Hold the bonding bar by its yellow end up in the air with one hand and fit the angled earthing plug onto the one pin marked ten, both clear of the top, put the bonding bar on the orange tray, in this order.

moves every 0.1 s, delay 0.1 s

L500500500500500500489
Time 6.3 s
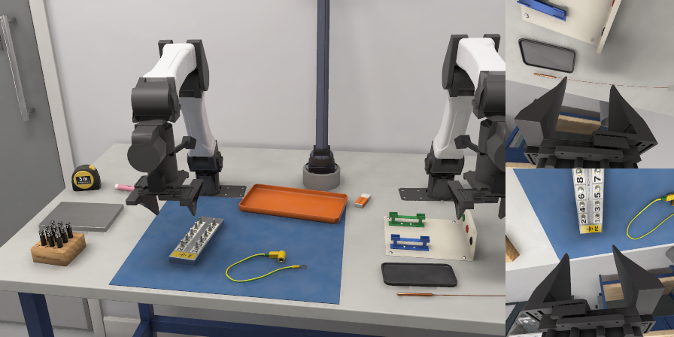C524 R460632502500600500599500489075 L608631486500600500599500489075

L492500502499504501500
R500500501501502500500 L479500504498510502488
R501501501502503500500 L463500506497517503500
R501501501503504499500 L449499507497523505488
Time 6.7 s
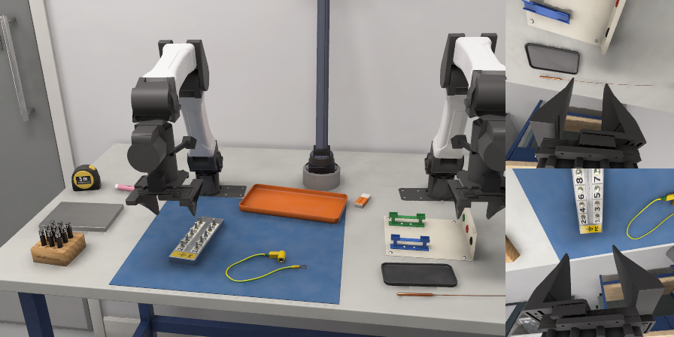C524 R460632502500600501599500487075 L603631487498600499598502481052

R500502501504504499500 L440499509496527506500
R501503501504505499500 L435499511495529506489
R502506501504506499500 L432500513495530506500
R502509502504506499500 L432500514495531506500
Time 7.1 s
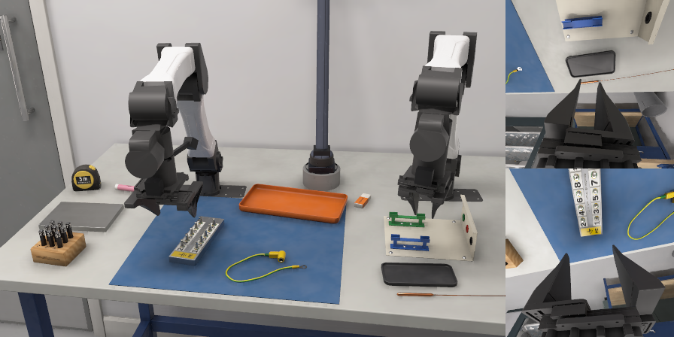C524 R460633503502600505598499482075 L580631490490599495585506448029

R502513502505506499500 L431501513495532506500
R502517502505506499500 L431501512495532506500
R502519501504505500500 L431501511495531506500
R502519501502503500500 L432501511495531507500
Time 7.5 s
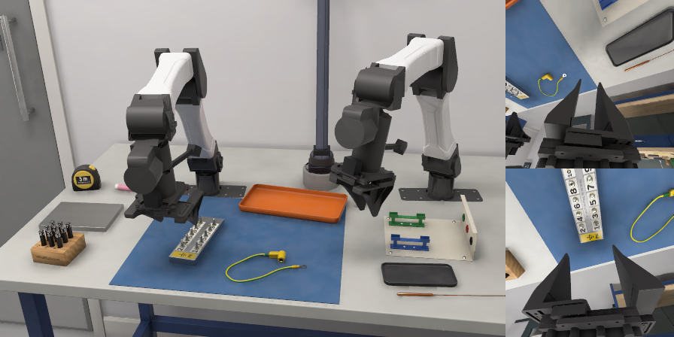C524 R461638503503599511597500474075 L554631494479598495556508418029

R501517500501502500500 L431503511495532507500
R500516500501502500500 L430505511495532506500
R500514500 L431510511495531506500
R501513501 L434518512495530506500
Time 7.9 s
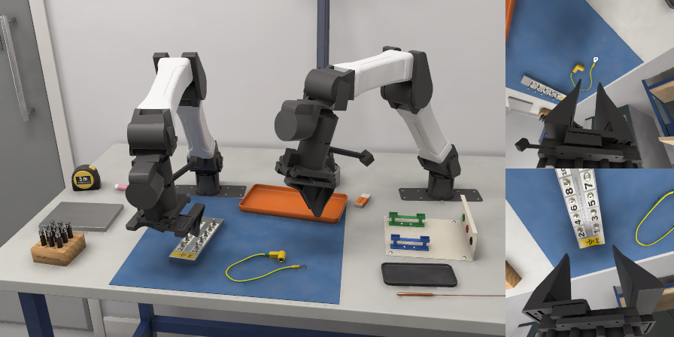C524 R461645504503599513596500472075 L528632498470595499518505402029

R500511501 L447528510496524505500
R499510500 L465537507498516503500
R500508500 L481538503499509501500
R500506500 L492531502
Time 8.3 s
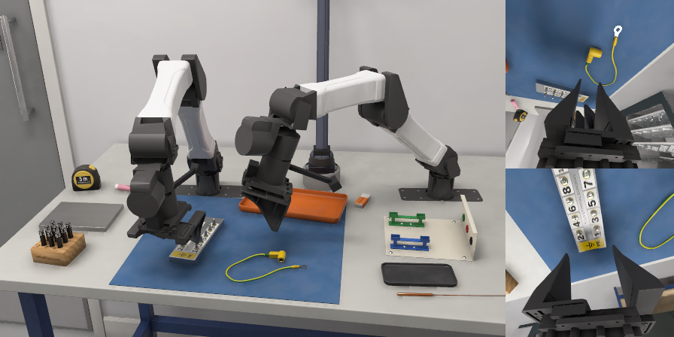C524 R461648504503599513596500471075 L510643501465594504490500401029

R500504500 L498520501
L500510501
R500501500
hold
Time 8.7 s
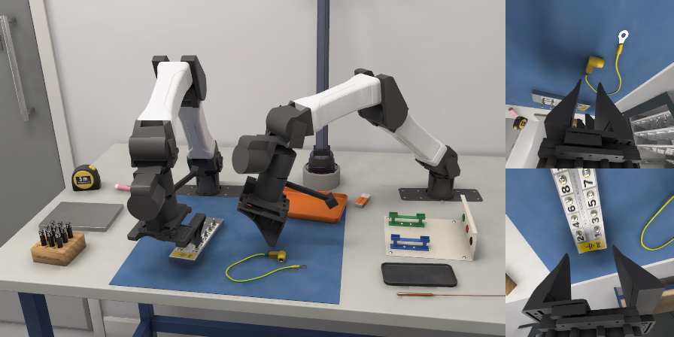C524 R461650504503599513596500471075 L509650502465594504488500401029

hold
R500502500 L500500500500501501500
R501505501501499500500 L500502500501502502500
R502508501 L500505501502503503500
R501511501501499501500 L500508502502504503500
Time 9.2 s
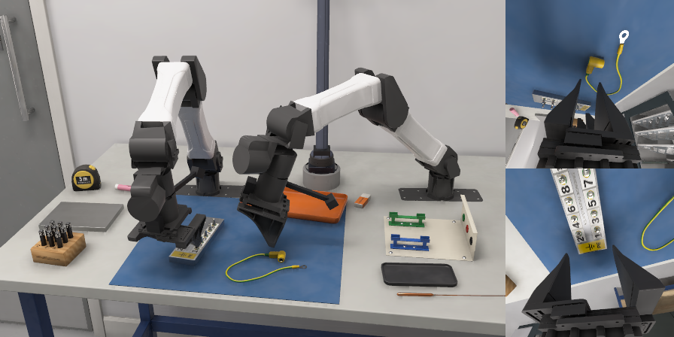C524 R461650504503599513596501472075 L509650502464593505487500401029

R501513501 L500510502502504502500
R501515501500498501500 L500511501502503502500
R501516501 L499511500
R501516501500499501500 L498512501
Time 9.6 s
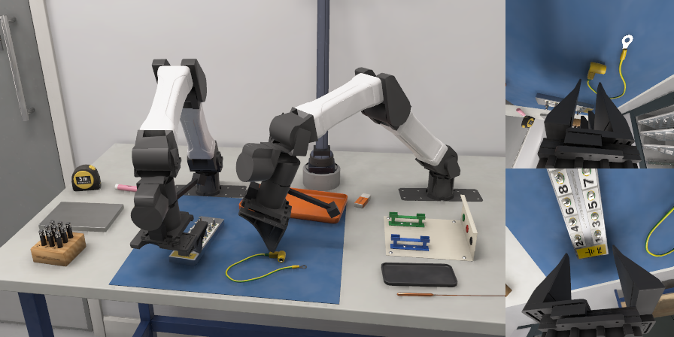C524 R462655504502599514596502473075 L509654502462592509482503402029

R500514501 L498510501500501501500
R500511501 L499509500
R500507500
R499504500 L499503500
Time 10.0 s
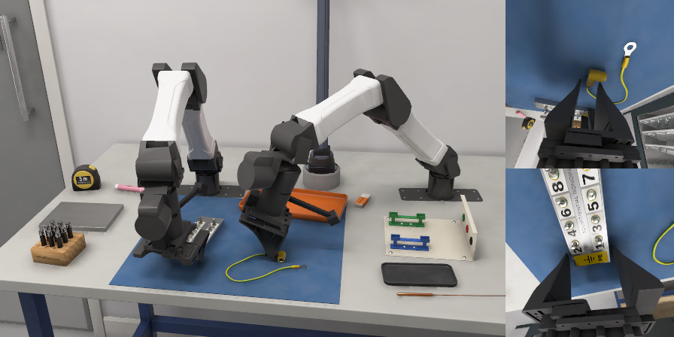C524 R462660505502599514597502474075 L509658502461592510482503402029

R499503500500500500460 L500501500500500500471
R500503500500500500460
R500503500500500500460
R499503500500500501490
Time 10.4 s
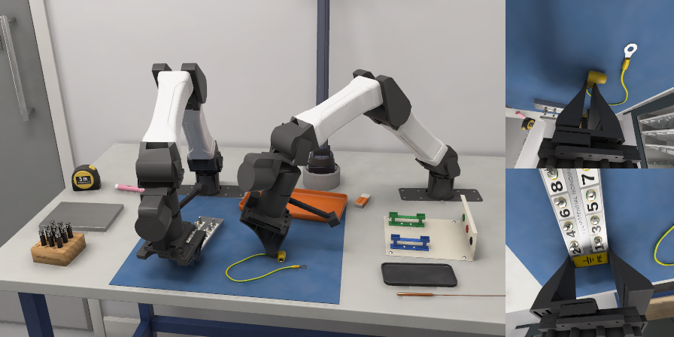C524 R462660505502599514597502474059 L509658502461592510482503402010

R500503500501500501490
R500503500501500500490
R500503499500500500500
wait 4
R501499501 L500499501500501501500
R502495503500499500500 L500496501501500503500
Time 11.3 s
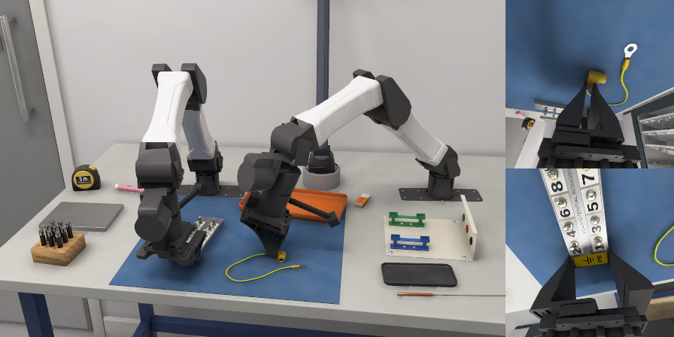C524 R462660505502599514597502474060 L509658502461592510482503402010

R503490505501497499500 L500492502502499505500
R504485507502495499500 L499488501503498508500
R505478512503492498500 L498484500503497511500
R506474518505490498500 L498482499504496513500
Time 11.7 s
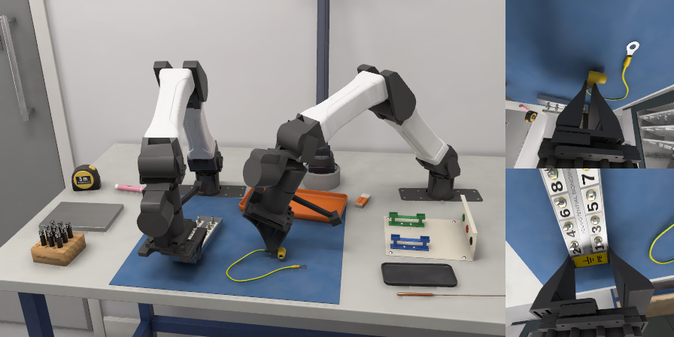C524 R463658504501599512598501479060 L509655503454588512483504402010

R507473521506487498500 L498479499506494514500
R507474523505485499500 L497478499507493515500
R507475524504482500500 L497477498509492516500
R506476526504480502500 L497477497510491517500
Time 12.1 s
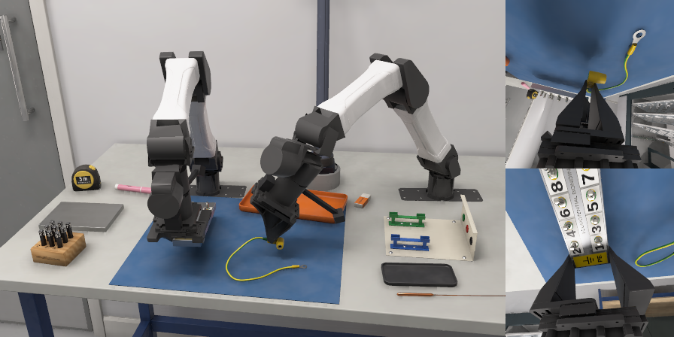C524 R465650508500599512600501496060 L508648502438577514490509401010

R505478528505478503500 L496478495512490517500
R504479529504476504500 L495479493513489516500
R503482530504474506500 L495479493515489516500
R501484531504473507500 L495478493516490516500
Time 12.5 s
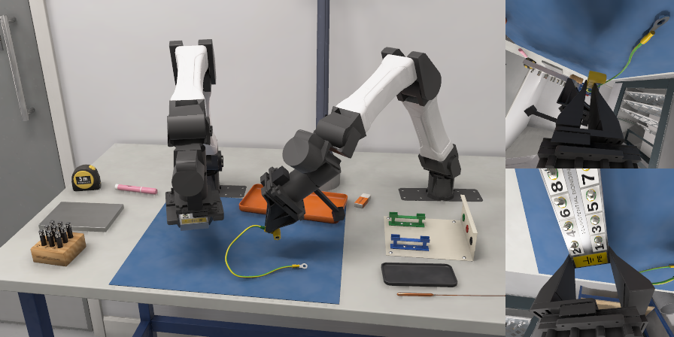C524 R467643513493599509597505525060 L506640500421560515500523403010

R501487530504472508500 L494478494517491515500
R501489529503471509500 L493478494517492514500
R501490528503470510500 L493478496518494513500
R501490527503470511500 L492478498518496512500
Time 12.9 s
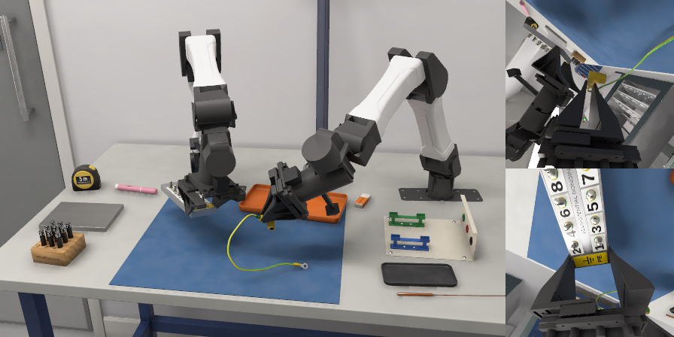C524 R470640521483598503581512558060 L504632498410540515505545411010

R502491525504469512500 L491477501517498512500
R502492523504469513500 L490478503517500511500
R503492521504469514500 L488479506516503510500
R504492519503469514500 L486480509514504509500
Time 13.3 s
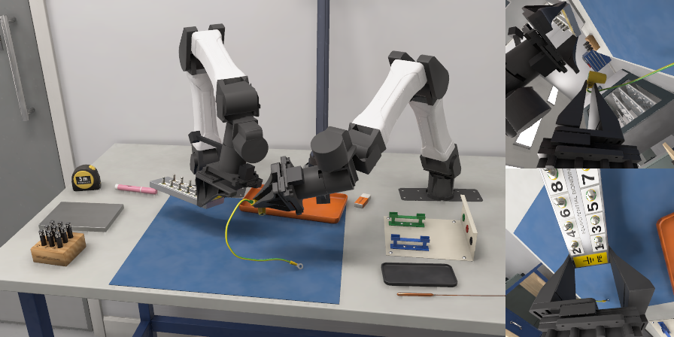C524 R474639528474596495552518584060 L500624498405522520499564423010

R505493517503469514500 L484480511513505508500
R504493515503470515500 L483480515512507507500
R504493513503471516500 L484481518511509506500
R503492511503471517500 L484482519510509506500
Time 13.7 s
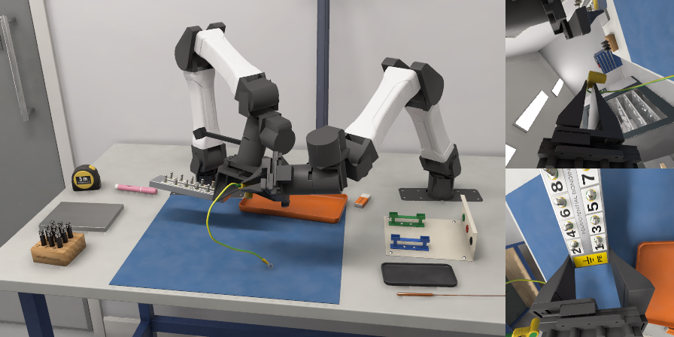C524 R479639533468594487519520596060 L495617502405510528488575435010

R503492509502472518500 L484483521509509506500
R502491507502473519500 L483484522508510505500
R501491504501475520500 L484484522507510504500
R499491502500476521500 L484484521506510504500
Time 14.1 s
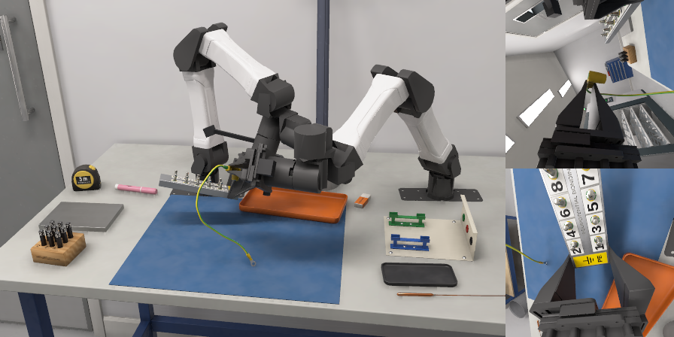C524 R485639537461589477479516596060 L488610510409498541474581448010

R498491500499477521500 L485485520505510504500
R498490498499478522500 L486487519505509503500
R497490496498480522500 L487488518504509503500
R497489494497482521500 L489488517503508503500
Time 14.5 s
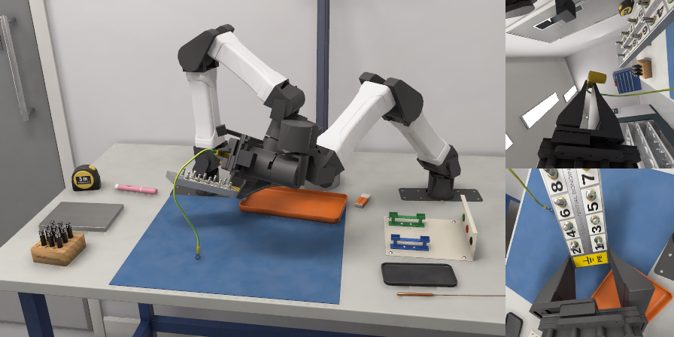C524 R488640539454582467452509588060 L482605517415490551465584458010

R497488494497484519500 L492490515502507502500
R497488494497486517500 L494492513502506502500
R495487494497490515500 L496495510501505502500
R494486494496492513500 L498497507
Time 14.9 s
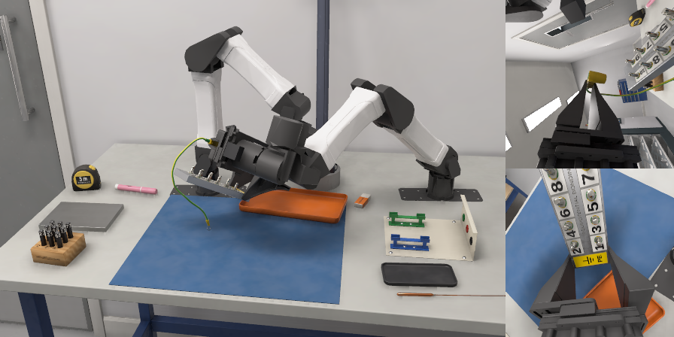C524 R489641538449576459438501578060 L479601523420486558459584464010

hold
R493487494
hold
hold
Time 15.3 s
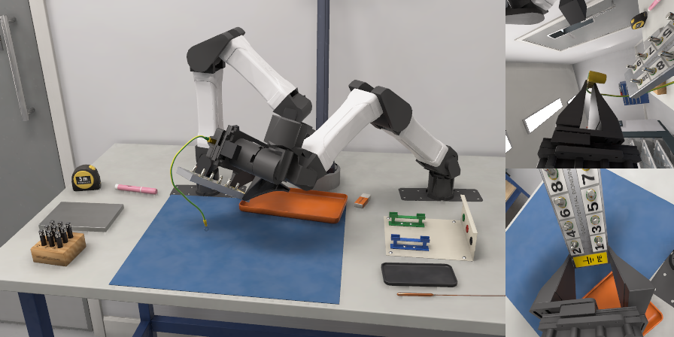C524 R489640538448574457436499577060 L479601524421485559458584464010

hold
hold
hold
hold
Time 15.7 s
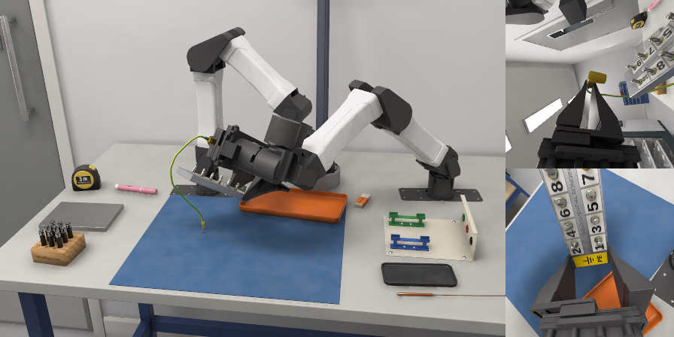C524 R489641538448574458436499577060 L479601524421485559458584464010

hold
hold
hold
hold
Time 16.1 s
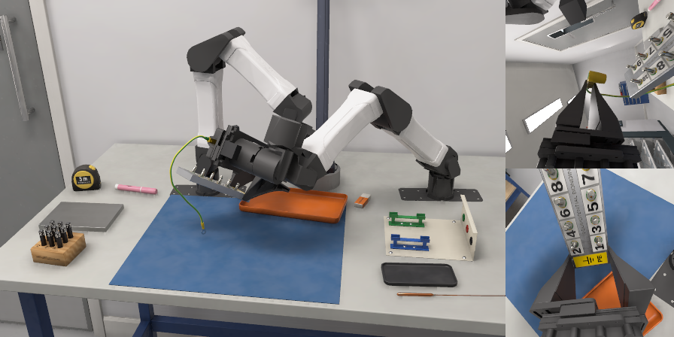C524 R489641538448574458436499577060 L479601524421485559458584464010

hold
L497503500
L493507500
L491510499
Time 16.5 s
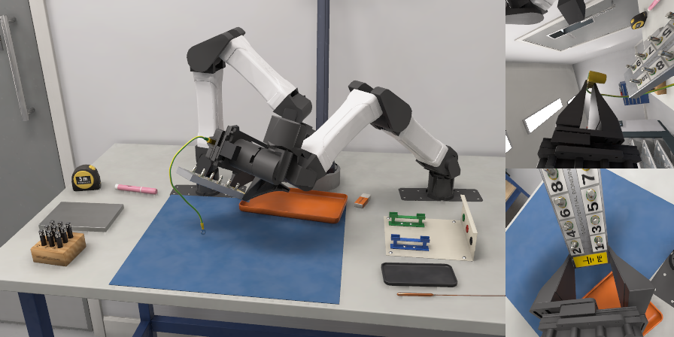C524 R489641538448574458436499577060 L478601524421485559458583464010

L491511498
L492511498
L492510498
L493508498
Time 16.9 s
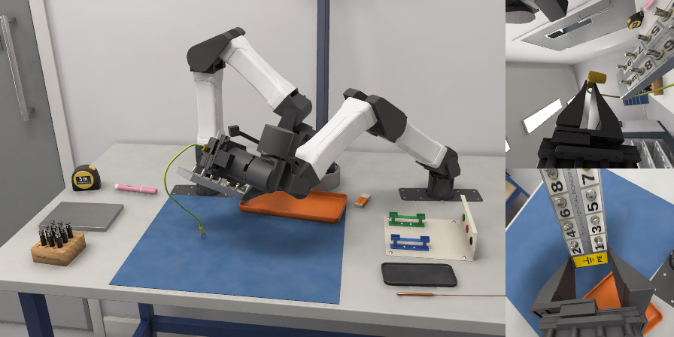C524 R489641538448574458436499577060 L475605523421486560458583464010

L495507497
L497505498
L497504499
L498502499500500501500
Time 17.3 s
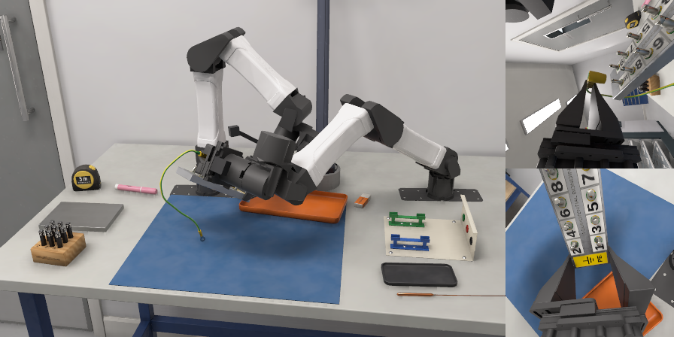C524 R489641538448574458436499577060 L473608523421486560458584465010

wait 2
L500499500
hold
L499501500
L499502499
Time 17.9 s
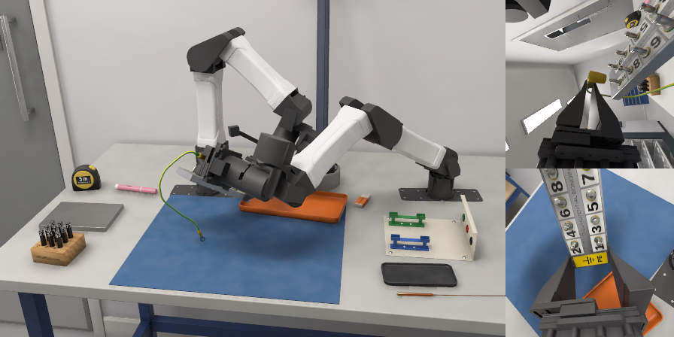C524 R489641538448574458436499577060 L473608522421485560457583465010

L499501499
L499501500
L498502499
L498503499
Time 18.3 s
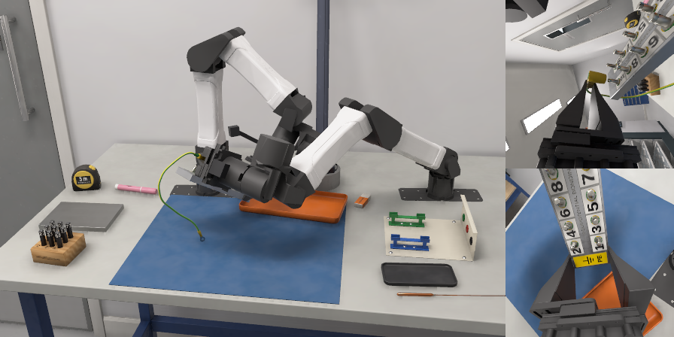C524 R489641538448574458436499577060 L473609522421485560457583465010

L497504498
L497504499
R493485494 L498504498
R493484493495496509500 L498503499
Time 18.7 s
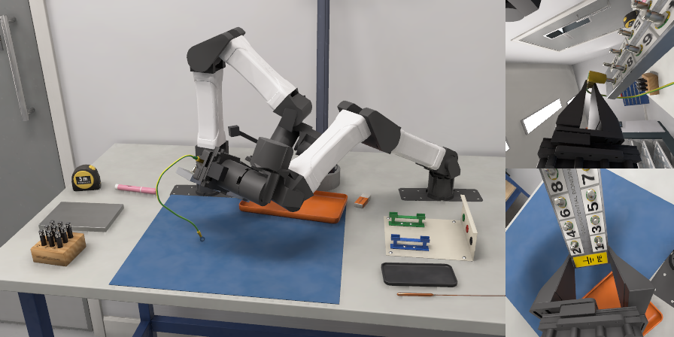C524 R489641538448574458436499577060 L472610522421485560457583464010

R493483493 L498504500501500499500
L499504499
hold
R493483493
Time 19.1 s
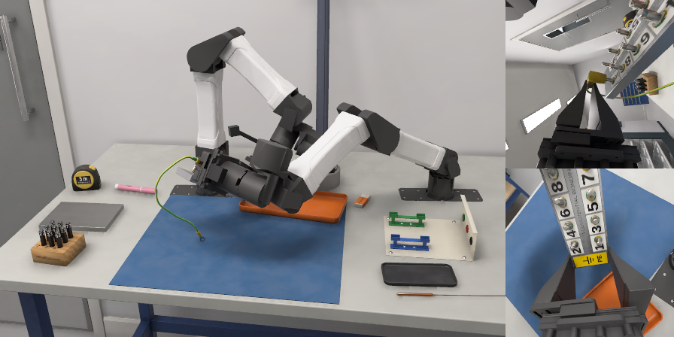C524 R489640538448574458436499577060 L472611521421485560457583465010

hold
hold
L500500500500500500500
hold
hold
hold
L500501500500500500520
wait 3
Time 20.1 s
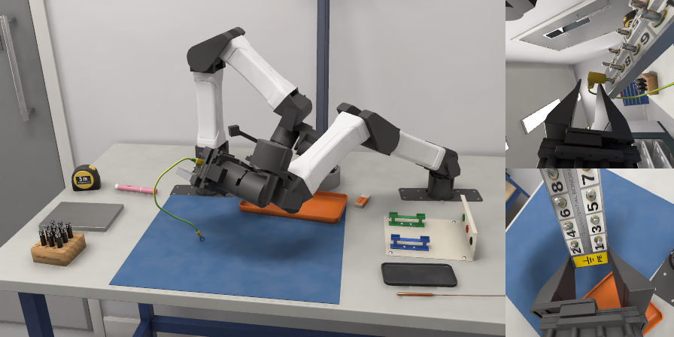C524 R490640538448574457436499577060 L472611521421485560457583465030

hold
R493485493 L503502498
R493486494496496509500 L508505495500500501500
R493487494 L514506492
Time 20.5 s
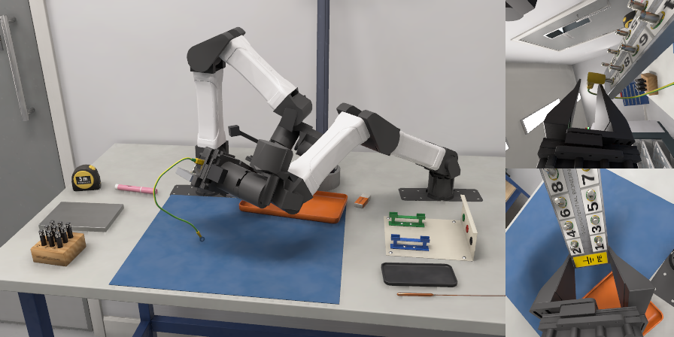C524 R490640538448574458436499577060 L472611521421485560457583465030

R493486494496496508500 L518506489499500501534
R493486493 L513511488499500501500
L505515488498501502540
R493486494496497508500 L500513491
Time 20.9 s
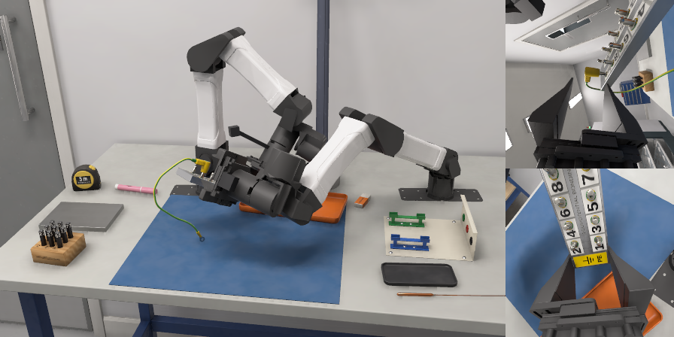C524 R490641538448574458436499576060 L477615517421484560456582464067

hold
L497503504
L493502511500500501500
L489501515
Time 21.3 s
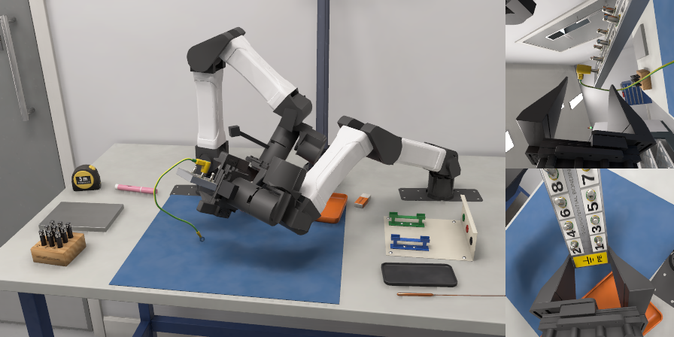C524 R490641538448574458436499577060 L476617516422484561455581464072

L487499517
L489499515
L492500510
L495500507
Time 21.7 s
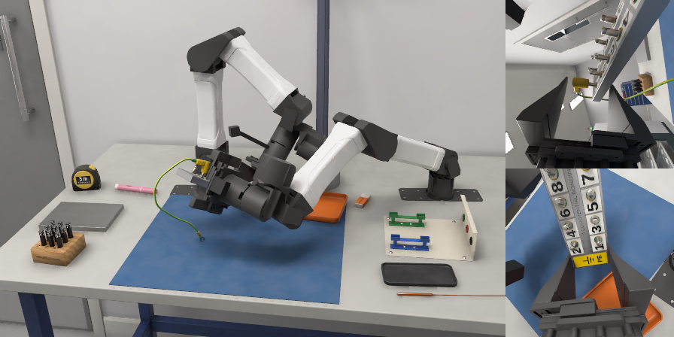C524 R490641538448574458436499577060 L472618522422483560454581464072

hold
hold
hold
L500499498500499500487
L500499497501498500500
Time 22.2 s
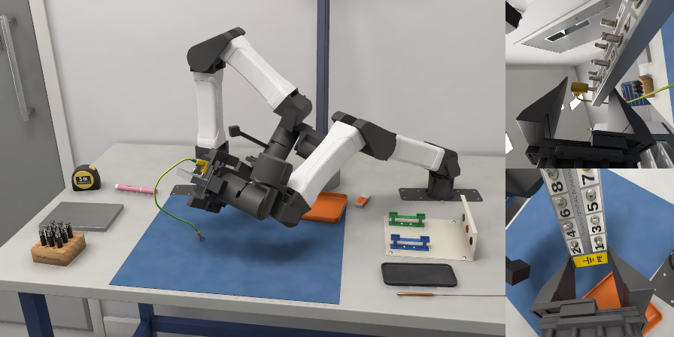C524 R490641538448574458436499577060 L471618523422483561454581464072

L499501497
L499503498
L500504499
L503505500
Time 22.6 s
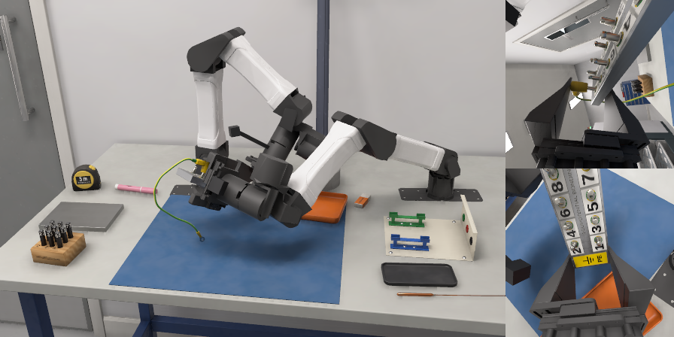C524 R490641538448574458436499577060 L471618522421483559455582464059

L504505500
L503504500
L502502499500500500460
L501501499500500500460
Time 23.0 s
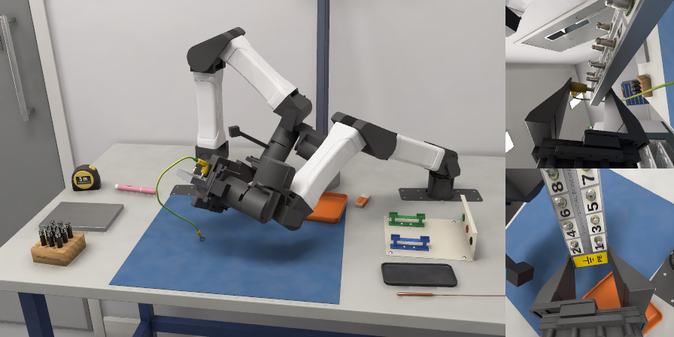C524 R490641538448574458436499577060 L472620523421483559455581464059

L501501499500500500460
L502500501500501500460
L502500502499501500460
L502500501
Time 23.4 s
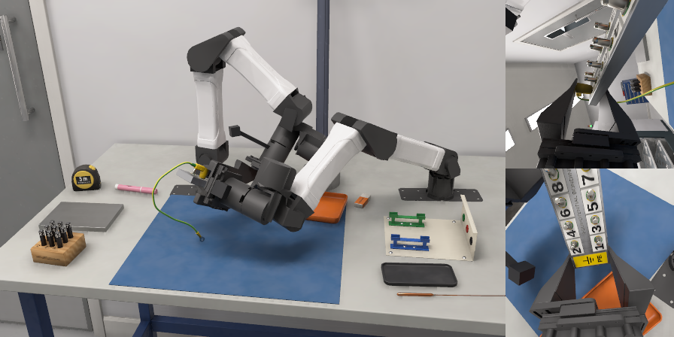C524 R490640538448574458435498576060 L472620522421482558455581464041

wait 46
L502500501
hold
L502500502
hold
L502500502500501499524
L502500502
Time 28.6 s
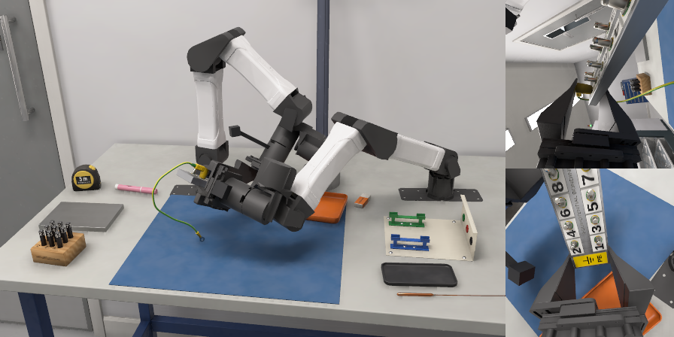C524 R490640538448574458435498576060 L472620522421482558455581463041

hold
hold
L502499501499501500500
hold
hold
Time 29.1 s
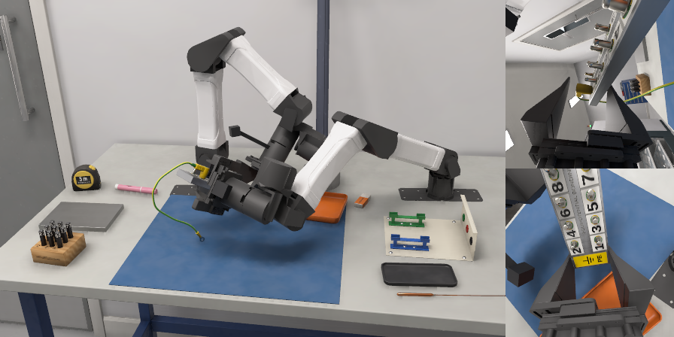C524 R490640538448574458435498576060 L473620522421483559455582464065

L500500500
hold
hold
L506500495500500500500
L512500488
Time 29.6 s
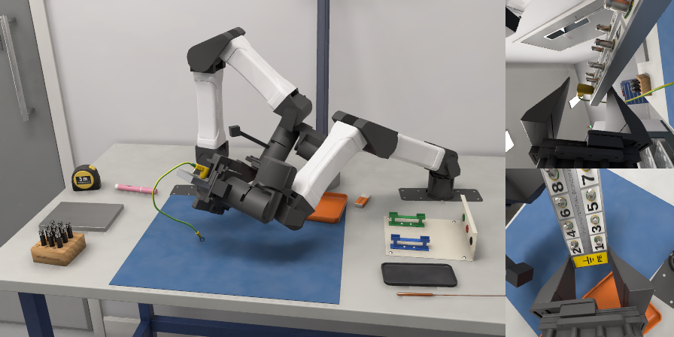C524 R490640538448574458435498576060 L473620523421483559455582464065

L521500478501498500500
R494486495 L527498470501496500500
R498487495495499505500 L530495461502494499500
R502487495495501503500 L531490456502491498500
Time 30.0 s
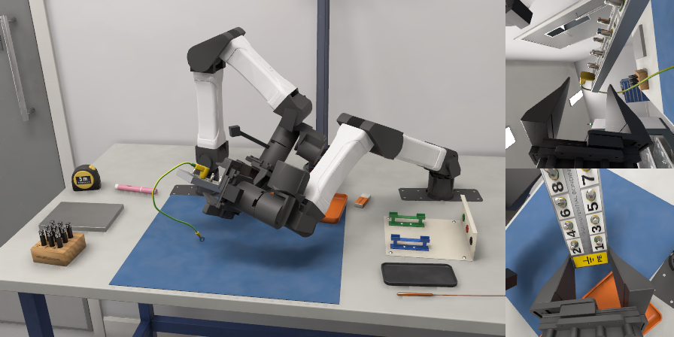C524 R490640538448574458435498576060 L479620515419482556456582463065

R508488495495504501500 L531486452503489498500
R513488496496506499500 L532484451503487499500
R519489498496508497500 L532483451504486499500
R524490499496509496500 L533482452505485499500
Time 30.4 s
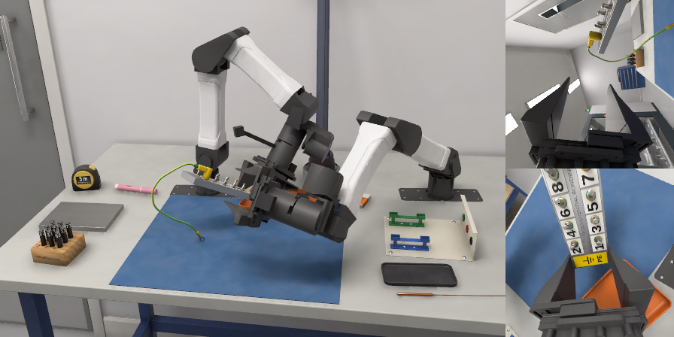C524 R495641538451578461442504581060 L491615498412482544463584460065

R527491501496511495500 L535482452506484499500
R527493503497512495500 L537482452506483499500
R526494506498513495500 L539483453506483499500
R526495507499514495500 L541484454505482499500
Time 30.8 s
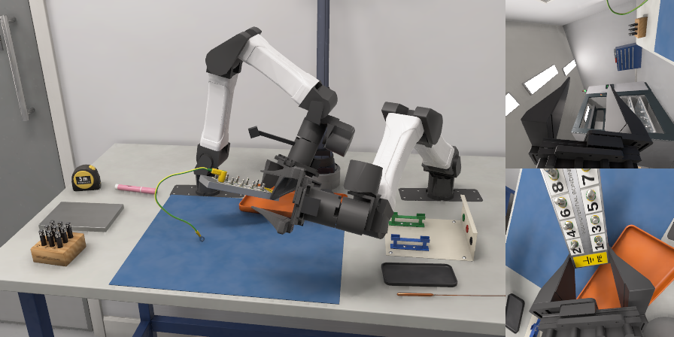C524 R508642540458585468458513590060 L504609479405481524473587459065

R524496508500514496500 L542486457505482499500
R522497509500514497500 L543487460505482498500
R520498511501514497500 L545488462505482498500
R518499513502515497500 L547489463505481498500
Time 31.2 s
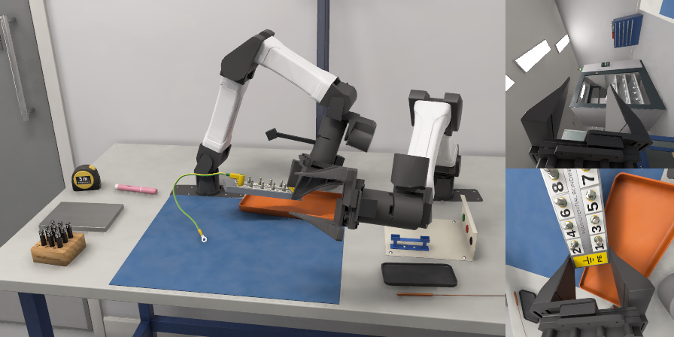C524 R522644544466592479480515597060 L520604463402482500484590460065

R516500514503516498500 L550491465505480498500
R513500514503516499500 L552492467505480498500
R509501514504516500500 L551495472505482498500
R504501514504516501500 L548496477505483498500
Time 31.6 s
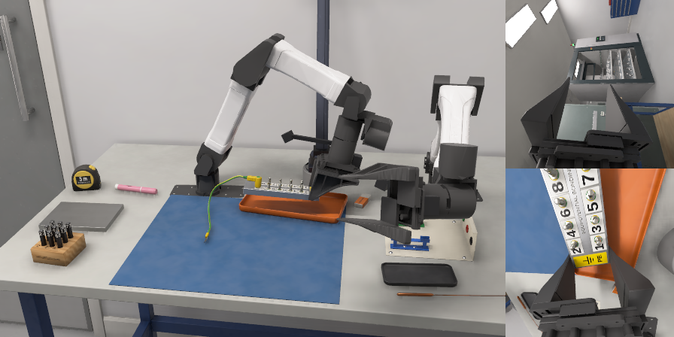C524 R534647549475596489504512599060 L538601450404486474496593463065

R499502513505514502500 L539498484504486498500
R493501511504512503500 L530498489503489498500
R488500509504509505500 L517499494502494499500
R485498508504507505500 L508499498
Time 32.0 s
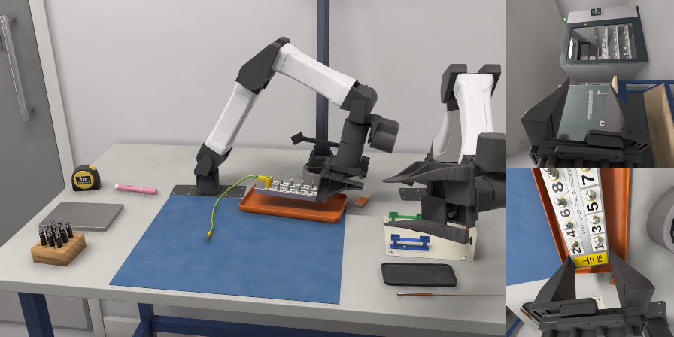C524 R539650553480598499525506597060 L553600443411490456505595469065

R484496506503504506500
hold
hold
hold
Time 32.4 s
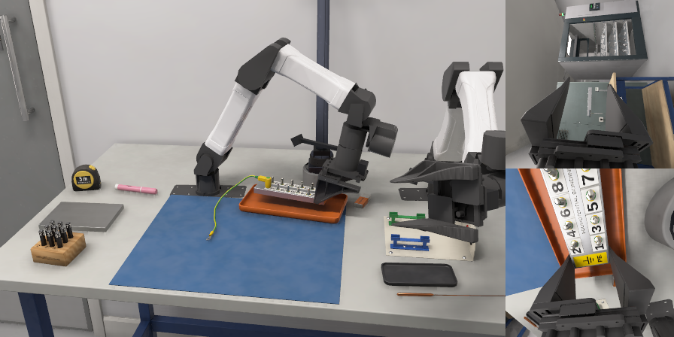C524 R538652554480598502531505595060 L555600442411491454506595470065

hold
hold
hold
hold
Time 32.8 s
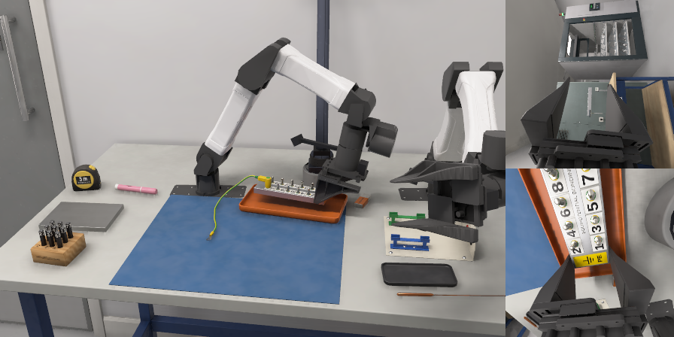C524 R538652554480598502531504595060 L555600442411491454506595470065

hold
hold
hold
R488497503502499503500
